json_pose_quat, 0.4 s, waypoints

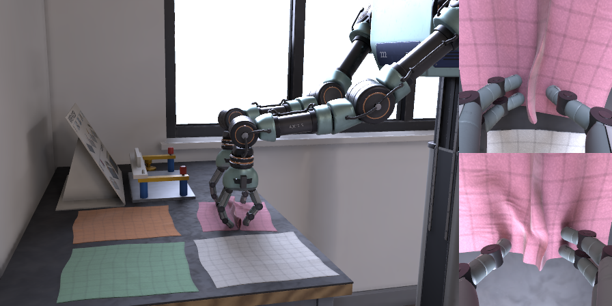R 582 -92 18, 3 10 -99, 100 -8 2, 57, tips 0 -38 145, 12 37 147, -12 35 146. L 603 100 16, 3 -7 -100, -100 4 -3, 26, tips 0 21 144, 12 -24 146, -12 -20 145. Base. Camera 874 1247 426, -21 -96 -19, -98 21 1
{"right": {"position": [0.582, -0.092, 0.018], "rotation": [0.025, -0.735, -0.676, -0.046], "gripper": 0.057, "thumb": [0.000, -0.038, 0.145], "index": [0.012, 0.037, 0.147], "middle": [-0.012, 0.035, 0.146]}, "left": {"position": [0.603, 0.100, 0.016], "rotation": [0.015, 0.693, -0.720, 0.035], "gripper": 0.026, "thumb": [0.000, 0.021, 0.144], "index": [0.012, -0.024, 0.146], "middle": [-0.012, -0.020, 0.145]}, "base": [0.000, 0.000, 0.000]}

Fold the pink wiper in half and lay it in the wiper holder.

{"right": {"position": [0.582, -0.093, 0.018], "rotation": [0.026, -0.735, -0.676, -0.045], "gripper": 0.056, "thumb": [0.000, -0.039, 0.145], "index": [0.012, 0.038, 0.147], "middle": [-0.012, 0.031, 0.146]}, "left": {"position": [0.603, 0.101, 0.015], "gripper": 0.065, "thumb": [0.000, 0.043, 0.146], "index": [0.012, -0.033, 0.146], "middle": [-0.012, -0.044, 0.147]}}
